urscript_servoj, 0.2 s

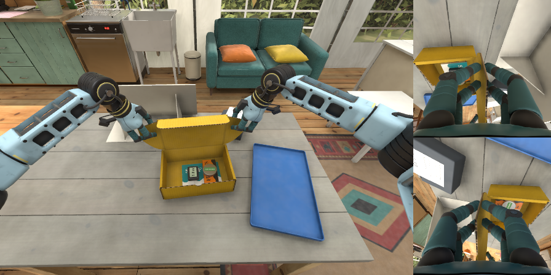R joints 81 42 -80 81 -90 71 36, 591 -159 962, 23 31 -92, -97 3 -23, 0, tips 19 -9 130, 19 6 131, -19 5 130, -19 -9 131. L joints 70 37 -63 84 -104 81 43, 584 153 962, 24 -29 -93, 97 8 23, 3, tips 19 10 131, 19 -10 131, -19 -9 131, -19 8 132. Torso joints 690. Base. Head -6 46. Camera 122 5 1394, 70 -8 -71, -10 -99 1
servoj([1.4157, 0.7412, -1.4008, 1.4118, -1.5773, 1.2354, 0.6343]) # right
rq_move(255) # right
set_thumb([0.019, -0.009, 0.130]) # right
set_index([0.019, 0.006, 0.131]) # right
set_middle([-0.019, 0.005, 0.130]) # right
set_ring([-0.019, -0.009, 0.131]) # right
servoj([1.2155, 0.6506, -1.0981, 1.4601, -1.8209, 1.4059, 0.7547]) # left
rq_move(247) # left
set_thumb([0.019, 0.010, 0.131]) # left
set_index([0.019, -0.010, 0.131]) # left
set_middle([-0.019, -0.009, 0.131]) # left
set_ring([-0.019, 0.008, 0.132]) # left
set_torso([0.690])
set_base([0.000, 0.000, 0.0000])
set_head([-0.1006, 0.8003])

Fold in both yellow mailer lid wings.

servoj([1.4161, 0.7422, -1.4003, 1.4134, -1.5774, 1.2353, 0.6351]) # right
rq_move(254) # right
set_thumb([0.019, 0.015, 0.114]) # right
set_index([0.019, -0.030, 0.102]) # right
set_middle([-0.019, -0.029, 0.102]) # right
set_ring([-0.019, 0.029, 0.103]) # right
servoj([1.2154, 0.6508, -1.0982, 1.4608, -1.8212, 1.4059, 0.7558]) # left
rq_move(255) # left
set_thumb([0.019, -0.007, 0.123]) # left
set_index([0.019, 0.014, 0.118]) # left
set_middle([-0.019, 0.017, 0.117]) # left
set_ring([-0.019, -0.015, 0.118]) # left
set_base([0.000, 0.000, 0.0001])
